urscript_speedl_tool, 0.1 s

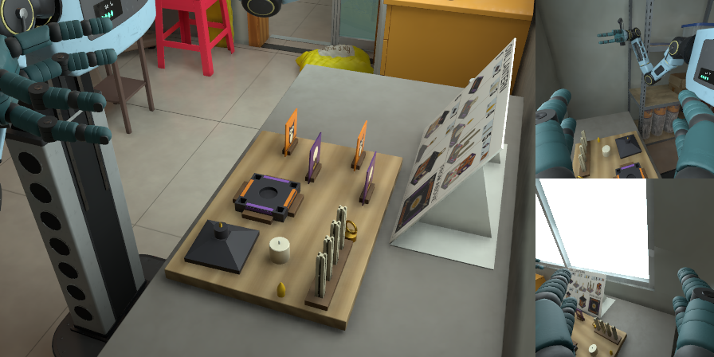R -172 265 497, 99 7 15, 14 11 -98, 112, tips 19 -66 131, 19 66 131, -19 66 131, -19 -66 131. L 74 341 986, -59 7 -80, -80 1 60, 112, tips 19 66 131, 19 -66 131, -19 -66 131, -19 66 131. Base. Camera 798, -2 62 78, 100 3 0

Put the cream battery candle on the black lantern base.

speedl(in_tool([-0.039, -0.017, 0.025, 0.03, -0.10, -0.02]), a=5) # right
rq_move(0) # right
set_thumb([0.000, 0.030, 0.000]) # right
set_index([0.000, -0.030, 0.000]) # right
set_middle([0.000, -0.030, 0.000]) # right
set_ring([0.000, 0.030, 0.000]) # right
speedl(in_tool([-0.045, 0.006, -0.013, 0.08, -0.12, -0.07]), a=5) # left
rq_move(0) # left
set_thumb([0.000, -0.030, 0.000]) # left
set_index([0.000, 0.030, 0.000]) # left
set_middle([0.000, 0.030, 0.000]) # left
set_ring([0.000, -0.030, 0.000]) # left
set_base([0.000, 0.000, 0.00])
